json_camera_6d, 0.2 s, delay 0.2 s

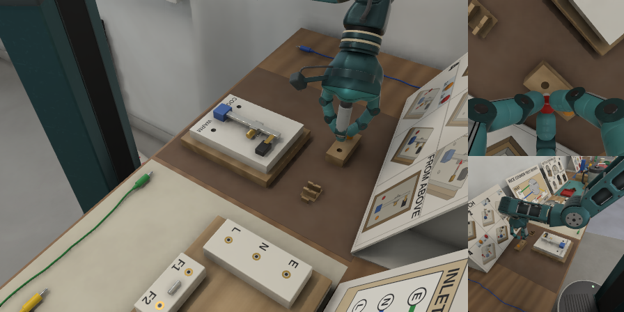R 193 -46 759, 4 70 71, 35 -68 64, 9, tips 0 -11 151, 11 6 151, -12 7 152. Base. Camera 586, -4 -70 -71
{"arm": {"position": [0.193, -0.046, 0.759], "rotation": [-0.934, -0.228, 0.274, 0.355, -0.677, 0.644], "gripper": 0.009, "thumb": [0.000, -0.011, 0.151], "index": [0.011, 0.006, 0.151], "middle": [-0.012, 0.007, 0.152]}, "base": [0.000, 0.000, 0.000]}

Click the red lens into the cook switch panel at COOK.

{"arm": {"position": [0.174, -0.065, 0.756], "rotation": [-0.937, -0.223, 0.268, 0.347, -0.679, 0.647], "gripper": 0.000, "thumb": [0.000, 0.000, 0.146], "index": [-0.002, -0.001, 0.143], "middle": [0.001, 0.000, 0.144]}, "base": [0.000, 0.000, 0.000]}
